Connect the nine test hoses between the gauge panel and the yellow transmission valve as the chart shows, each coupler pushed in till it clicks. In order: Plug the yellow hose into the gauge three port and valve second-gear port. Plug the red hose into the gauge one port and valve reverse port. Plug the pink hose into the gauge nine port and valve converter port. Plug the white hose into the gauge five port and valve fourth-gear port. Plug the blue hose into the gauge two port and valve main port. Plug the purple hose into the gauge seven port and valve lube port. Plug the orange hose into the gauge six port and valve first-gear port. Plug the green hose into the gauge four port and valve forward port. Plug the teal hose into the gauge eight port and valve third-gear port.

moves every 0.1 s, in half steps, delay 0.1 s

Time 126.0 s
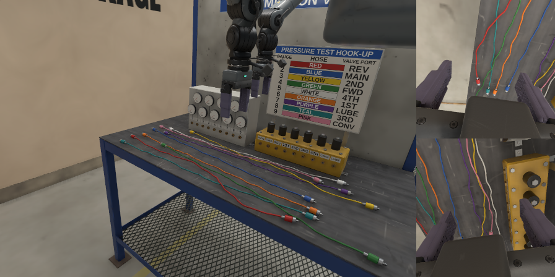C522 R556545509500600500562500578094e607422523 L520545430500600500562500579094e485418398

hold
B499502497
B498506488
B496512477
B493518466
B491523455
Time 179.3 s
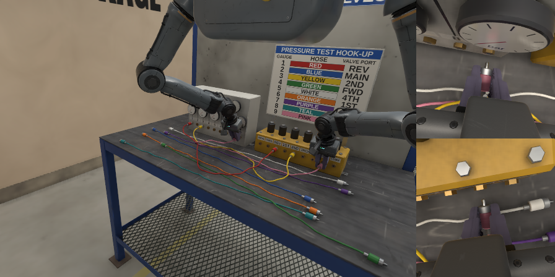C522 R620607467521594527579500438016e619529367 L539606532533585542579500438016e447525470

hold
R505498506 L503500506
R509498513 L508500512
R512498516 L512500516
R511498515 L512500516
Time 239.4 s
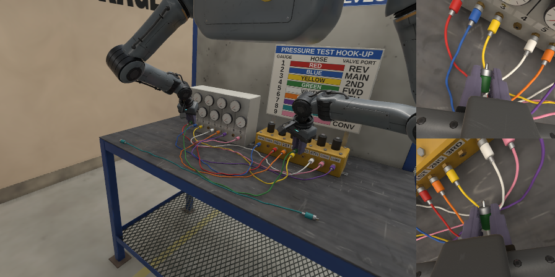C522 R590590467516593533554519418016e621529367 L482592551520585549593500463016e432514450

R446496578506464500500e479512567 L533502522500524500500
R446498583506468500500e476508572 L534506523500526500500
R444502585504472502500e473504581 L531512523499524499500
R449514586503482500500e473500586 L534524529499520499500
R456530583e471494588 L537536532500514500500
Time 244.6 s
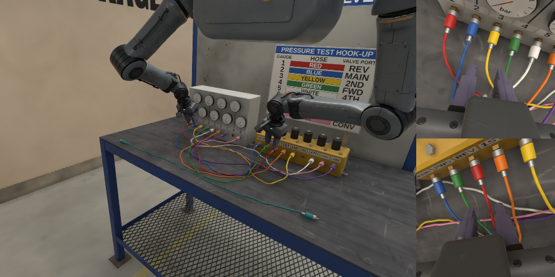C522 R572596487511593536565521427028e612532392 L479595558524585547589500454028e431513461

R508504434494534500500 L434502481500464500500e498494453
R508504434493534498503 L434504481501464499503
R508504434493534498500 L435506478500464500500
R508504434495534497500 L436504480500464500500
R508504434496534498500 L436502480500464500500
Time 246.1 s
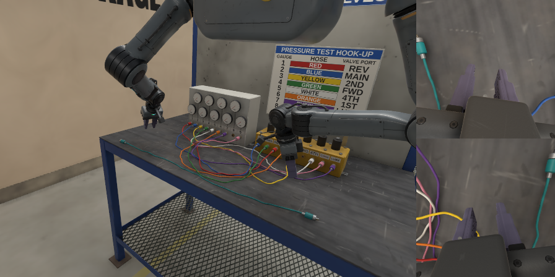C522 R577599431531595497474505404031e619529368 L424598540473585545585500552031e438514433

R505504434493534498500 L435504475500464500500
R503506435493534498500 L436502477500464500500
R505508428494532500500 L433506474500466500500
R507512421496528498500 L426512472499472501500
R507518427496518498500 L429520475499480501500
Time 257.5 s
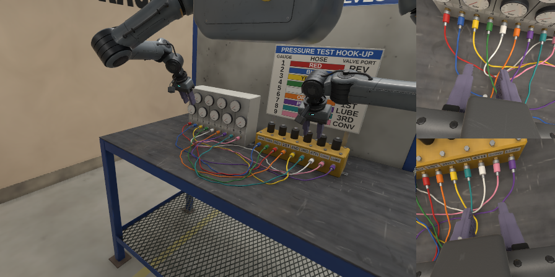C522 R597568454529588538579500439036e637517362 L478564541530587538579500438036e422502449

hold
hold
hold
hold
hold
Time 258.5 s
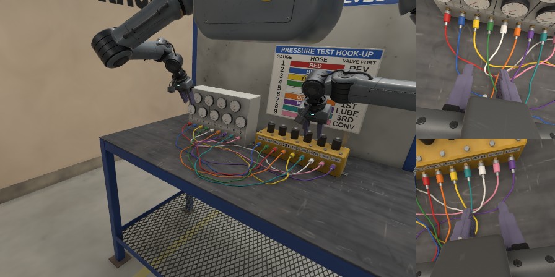C522 R597568454530587538579500438036e637517362 L478564541530587538579500438036e423502449

done
